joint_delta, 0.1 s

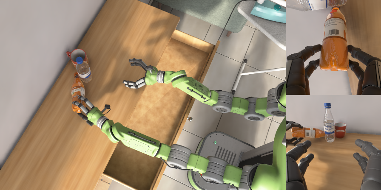R joints -12 19 60 50 17 -63 107, 797 -43 1060, 95 20 -24, 21 -98 0, 99, tips 18 -58 146, 18 57 146, -18 58 147, -18 -58 147. L joints 5 67 10 24 47 -33 -41, 956 201 1014, 96 -21 -20, -15 24 -96, 54, tips 19 37 146, 18 -33 146, -18 -30 146, -18 35 146. Torso joints 522. Camera 516 465 2359, 12 -31 -94, -90 -43 2

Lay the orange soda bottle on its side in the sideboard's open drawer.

R500499501501500499500499t500501500i500500500m500500500r500500500 L495377616569475440569485t499469490i502542482m502539486r502459484
